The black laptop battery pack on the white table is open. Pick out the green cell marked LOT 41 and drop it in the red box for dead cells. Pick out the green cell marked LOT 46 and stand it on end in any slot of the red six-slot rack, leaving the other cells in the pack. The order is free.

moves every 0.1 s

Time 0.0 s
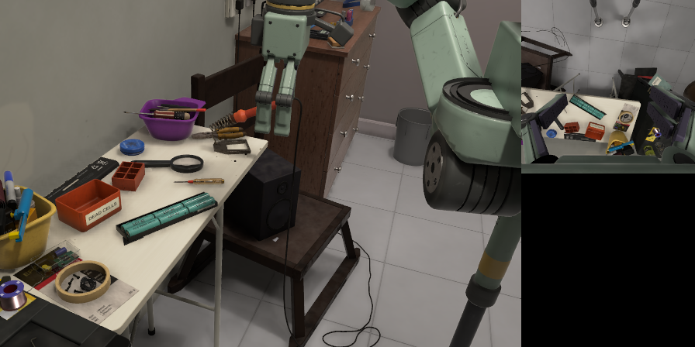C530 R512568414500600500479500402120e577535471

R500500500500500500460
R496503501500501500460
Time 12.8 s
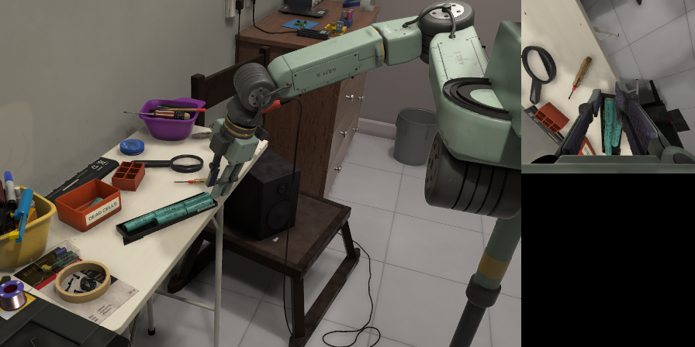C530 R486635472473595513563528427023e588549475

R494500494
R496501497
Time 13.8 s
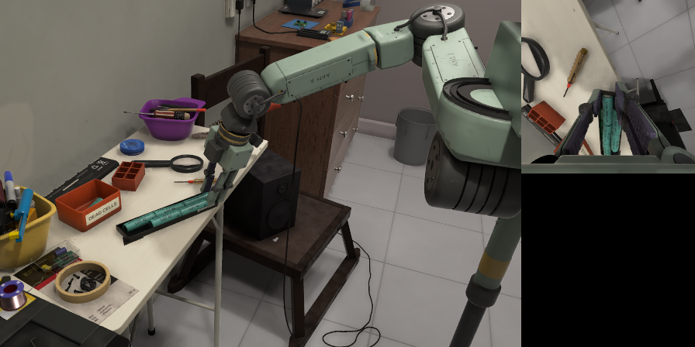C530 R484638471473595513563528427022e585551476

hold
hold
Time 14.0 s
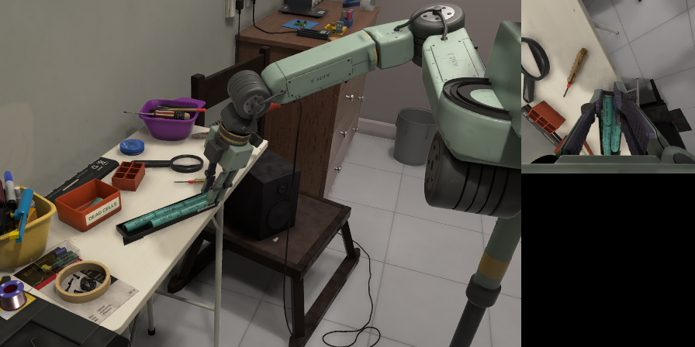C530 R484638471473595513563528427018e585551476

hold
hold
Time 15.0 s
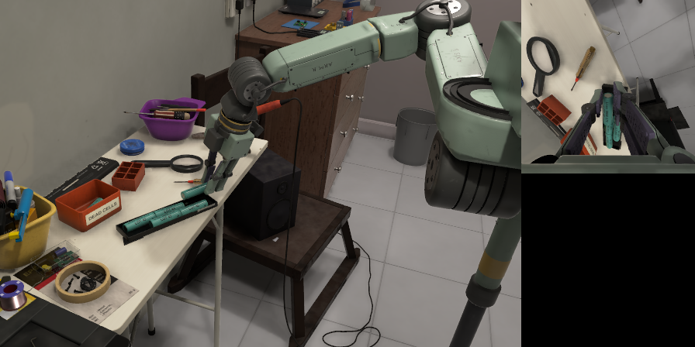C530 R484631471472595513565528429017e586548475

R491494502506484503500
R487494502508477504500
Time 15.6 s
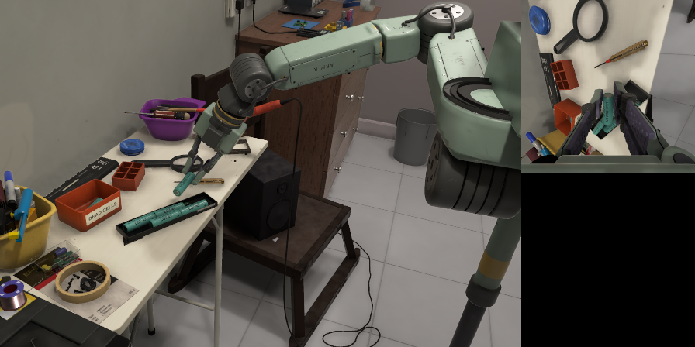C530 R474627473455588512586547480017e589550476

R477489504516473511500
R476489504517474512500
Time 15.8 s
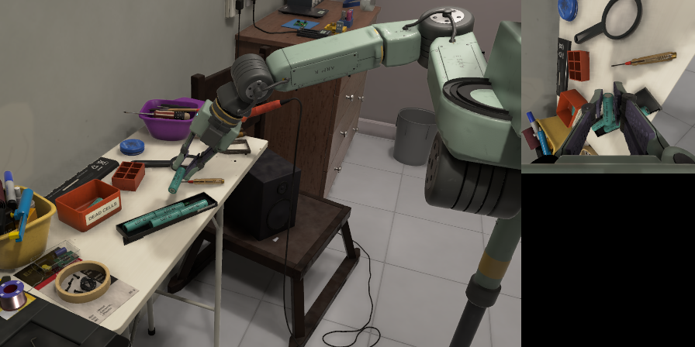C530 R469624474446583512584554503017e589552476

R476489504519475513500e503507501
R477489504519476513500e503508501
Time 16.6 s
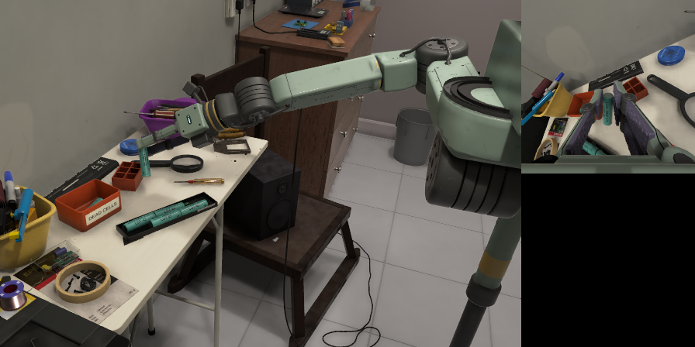C530 R449615477411545508532547582017e592567478

R487495503526488516500e507558498
R488497503527489516500e506566493
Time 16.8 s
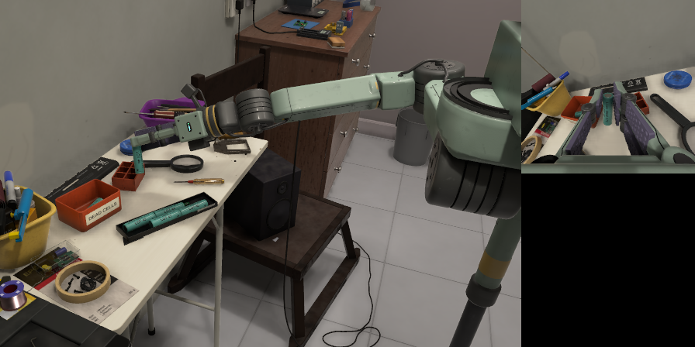C530 R446614478406533507518532593017e593579478

R491499503524491514500e504560490
R494501503522494513500e502551488
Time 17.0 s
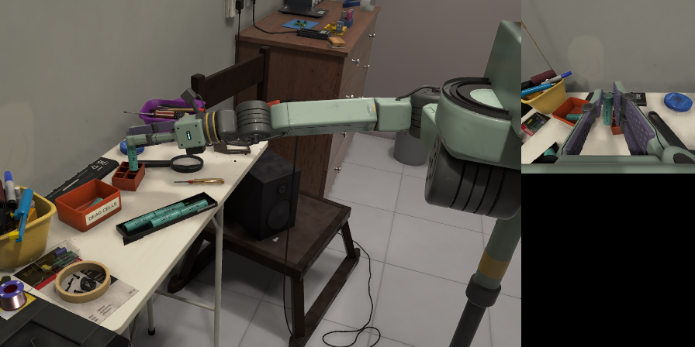C530 R444614479403522505508515598017e594592476

R496505502515496509500e501536490
R498507501509498505500e499522493
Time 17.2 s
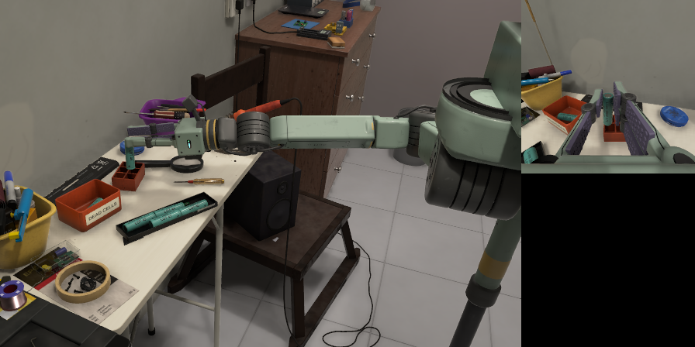C530 R443615479401515504505505600017e594601473

R500506500e500512496
R500505500e500506498
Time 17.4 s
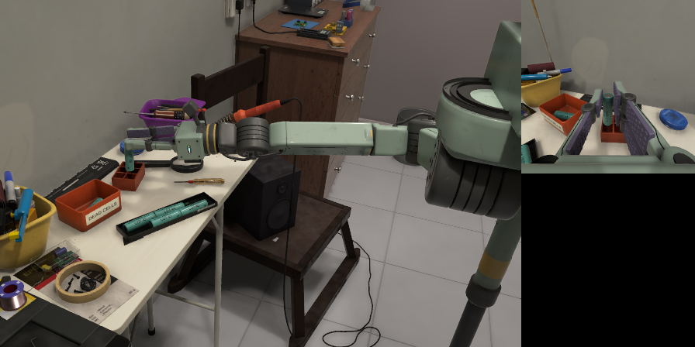C530 R443616479401512504504500600017e594604472

Re500503499
R500502500
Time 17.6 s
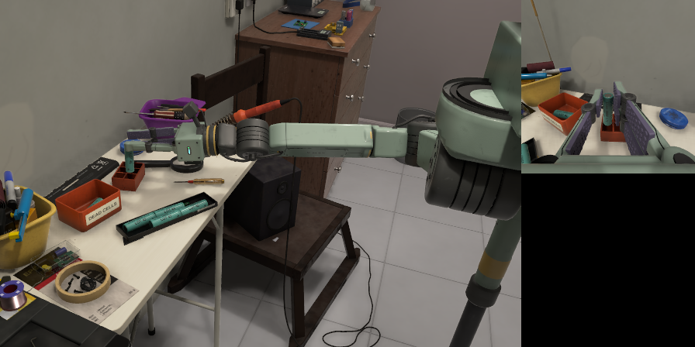C530 R443617479401512504504500600017e594604472

hold
hold
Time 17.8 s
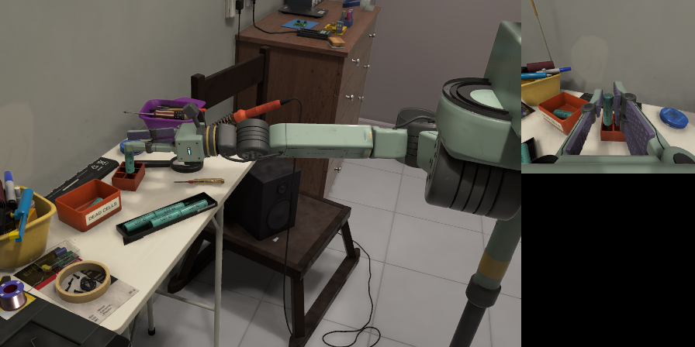C530 R443617479401512504504500600017e594605472

hold
R500502500501500500500e500504498
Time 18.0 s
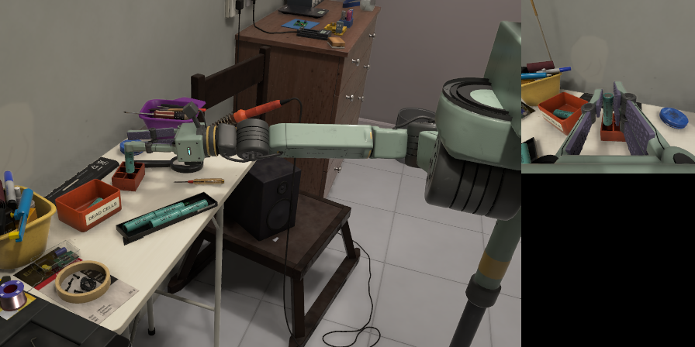C530 R443617479401512504504500600017e594605472

R500505499501500499500e500506498
R500507499e500506498
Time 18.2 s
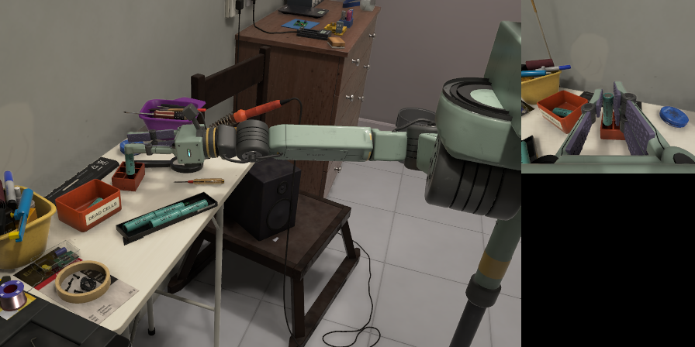C530 R443619479401513504504499600017e594606471

R500508499e500505498
R501509500e500507497
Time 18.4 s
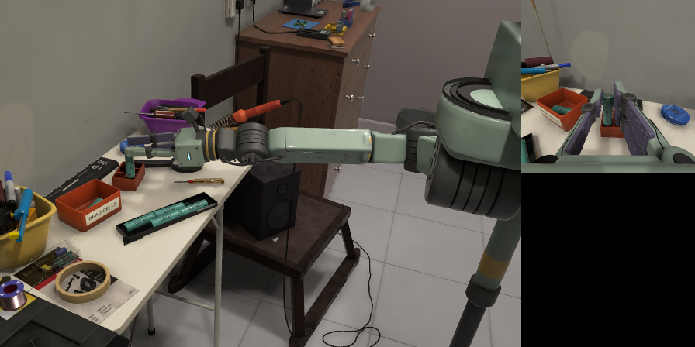C530 R443621479401513504504499600017e594607471

R501511500e500509496
R500513500e499509496
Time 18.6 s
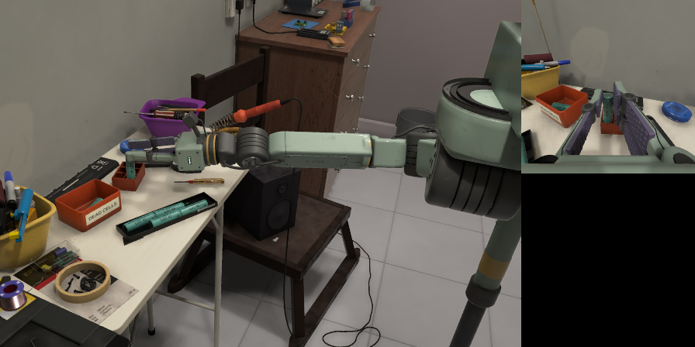C530 R443623479401513504504499600017e594609470

R500512500e499508496
R500509500e499506497
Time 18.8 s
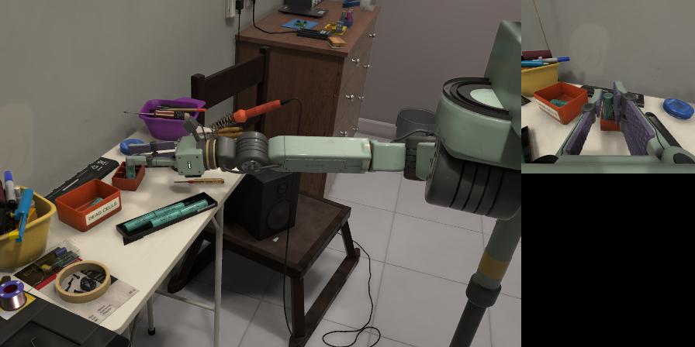C530 R443626479401513504504499600017e594611469

R500505500e500503499
R500502500e500501500
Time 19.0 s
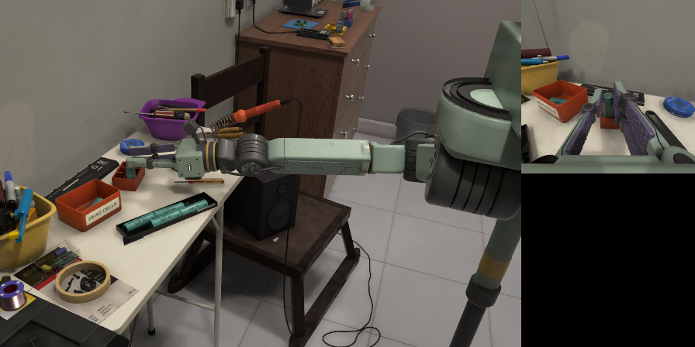C530 R443627479401513504504499600017e594612469

hold
hold
hold
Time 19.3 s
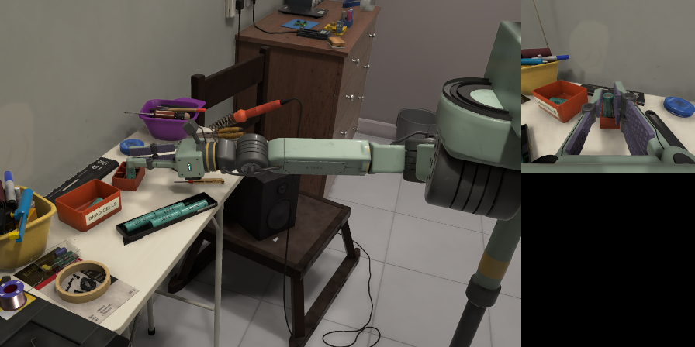C530 R443627479401513504504499600017e594612469

R500500500501500500513
hold
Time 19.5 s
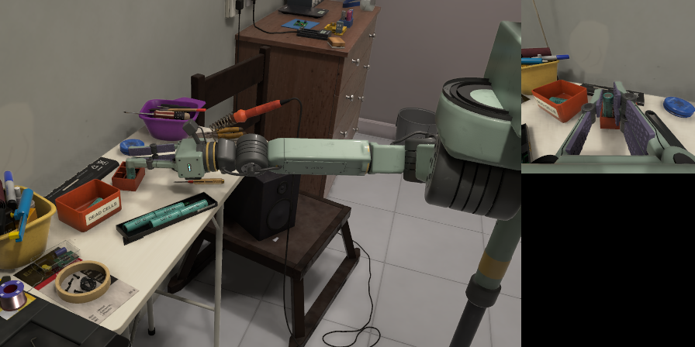C530 R443627479401513504504499600017e594612469

R500500500500500500500
hold
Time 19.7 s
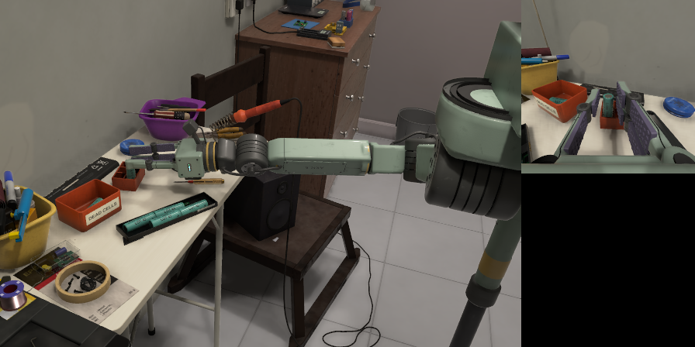C530 R443627479401513504504499600030e594612469

hold
hold
R501499500
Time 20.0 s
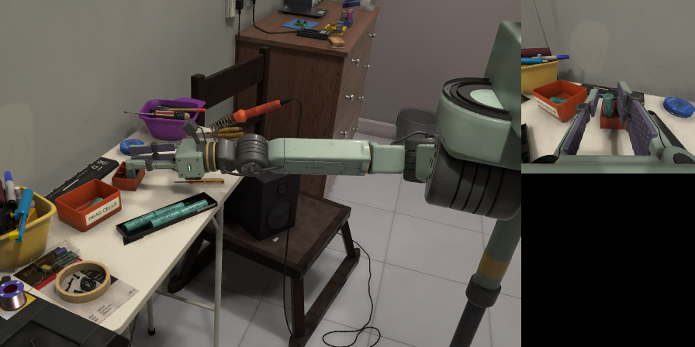C530 R443627479401513504504499600030e594612469

R504498500
R508495500
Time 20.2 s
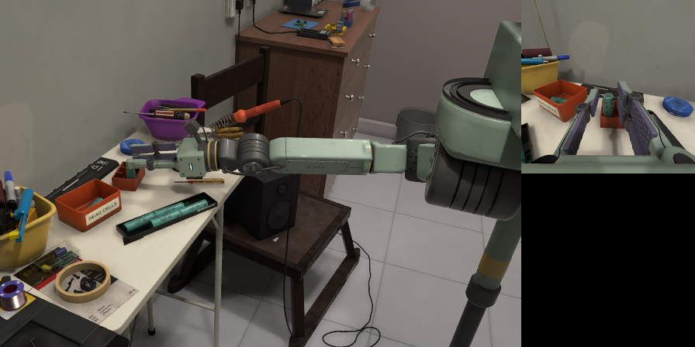C530 R444626479401513504504499600030e594612469

R513492500
R517488499
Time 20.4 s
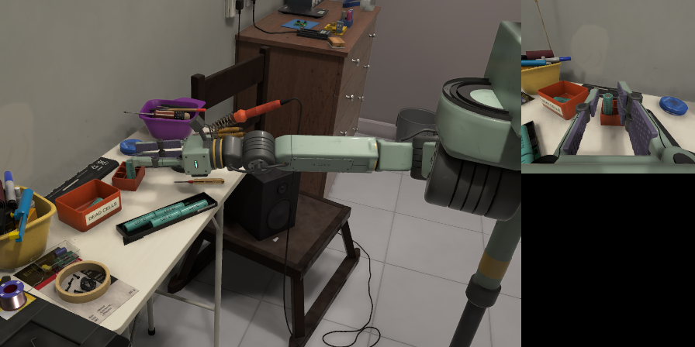C530 R448624479401513504504499600030e597610469

R519482499
R520477499
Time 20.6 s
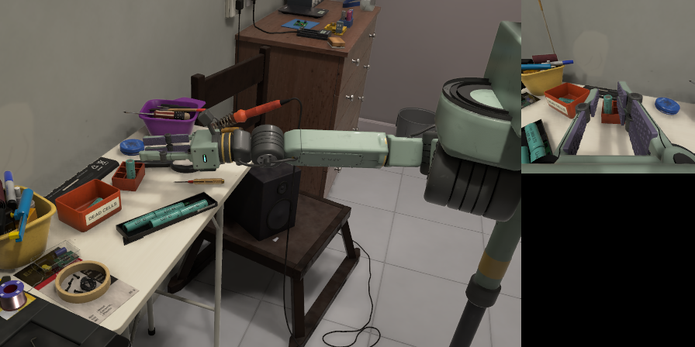C530 R452620478401513504504499600030e602608469

R518474499
R515475500
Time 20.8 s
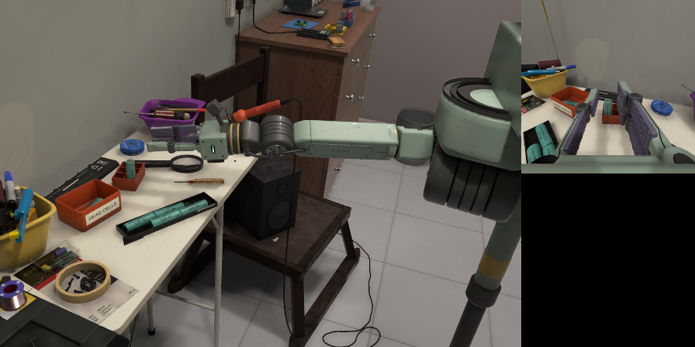C530 R456614478401513504504499600030e606603469

R510483500
R506491500
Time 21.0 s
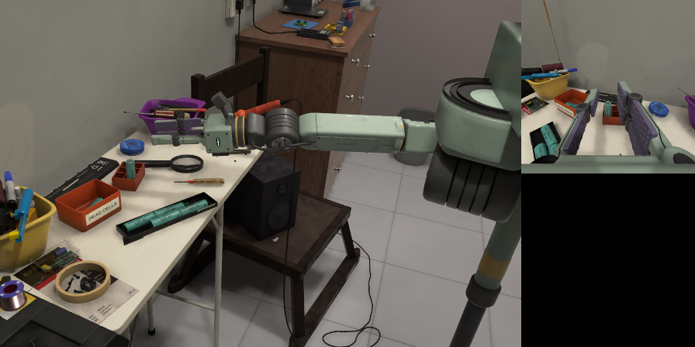C530 R458611478401513504504499600030e608600469

hold
hold
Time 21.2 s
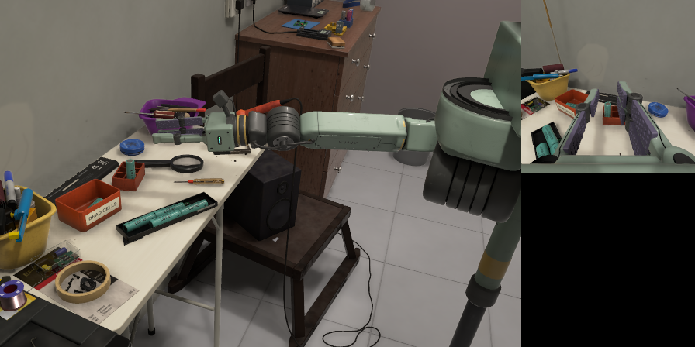C530 R458610478401513504504499600030e609599469

hold
hold
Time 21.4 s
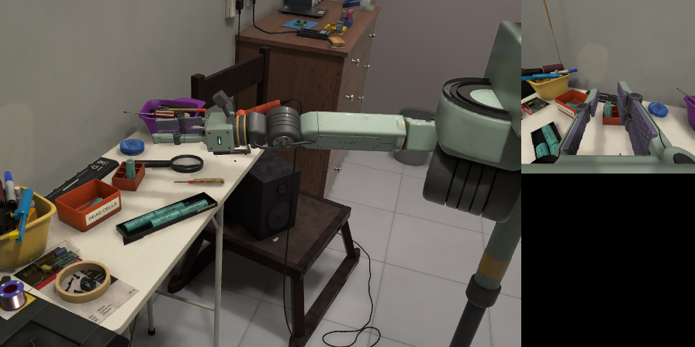C530 R458610478401513504504499600030e609599469

hold
hold
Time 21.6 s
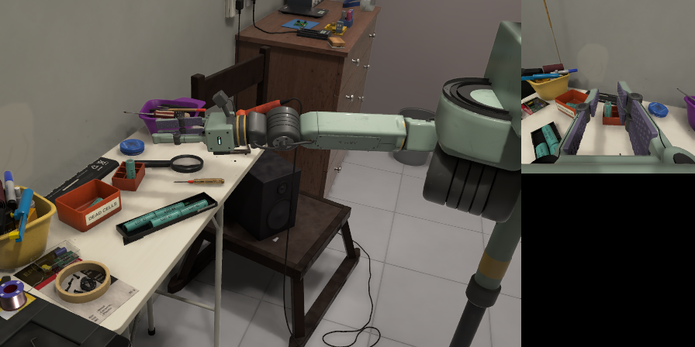C530 R458610478401513504504499600030e609599469

hold
hold
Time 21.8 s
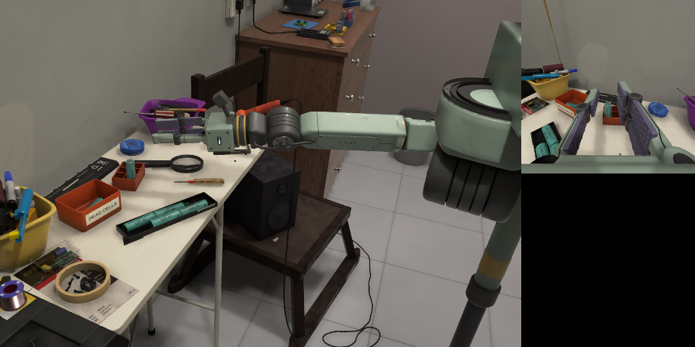C530 R458610478401513504504499600030e609599469

done
